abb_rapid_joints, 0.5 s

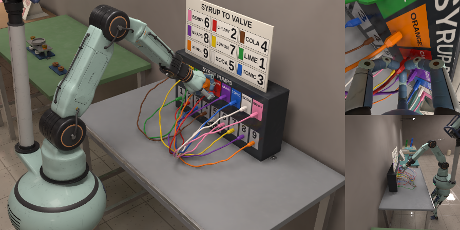R joints -5 23 108 73 -12 -18, 644 1 205, 72 -14 -68, 34 -78 53, 13, tips 0 -16 132, 12 6 132, -13 8 132. Torso joints 305. Base. Camera -477 -1204 1101, 52 68 -52, 79 -61 0
MoveAbsJ [-4.5,23.4,108.1,73.2,-12.4,-17.9], vmax, fine, tool0;
g_MoveTo 13.5;
Set_thumb [0.0,-15.6,132.1];
Set_index [12.3,6.1,132.1];
Set_middle [-12.7,7.9,132.4];
Set_torso [305.3];
Set_base [0.0,0.0,0.0];

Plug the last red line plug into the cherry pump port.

MoveAbsJ [-4.5,23.9,107.3,74.8,-12.2,-19.5], vmax, fine, tool0;
g_MoveTo 0.5;
Set_thumb [0.0,-6.6,127.1];
Set_index [2.0,1.1,124.8];
Set_middle [-0.8,0.9,124.4];
